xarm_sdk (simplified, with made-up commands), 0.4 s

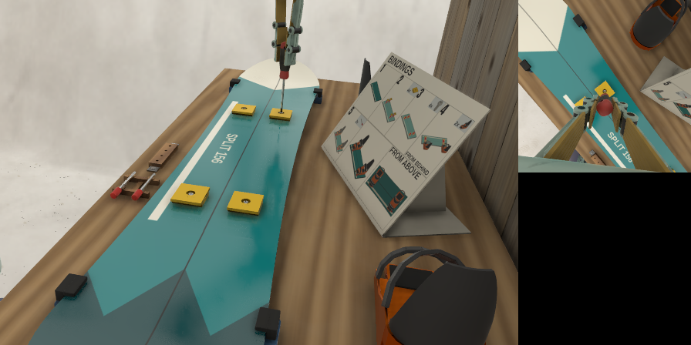R 535 -737 184, 2 -1 -100, -73 -68 -1, 32. Base. Camera -764 -834 483, 88 10 -46, 14 -99 7
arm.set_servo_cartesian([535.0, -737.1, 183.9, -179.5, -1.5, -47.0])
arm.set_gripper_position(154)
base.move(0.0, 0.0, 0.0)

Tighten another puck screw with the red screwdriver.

arm.set_servo_cartesian([538.9, -734.7, 181.9, -179.2, -1.6, -83.9])
arm.set_gripper_position(114)
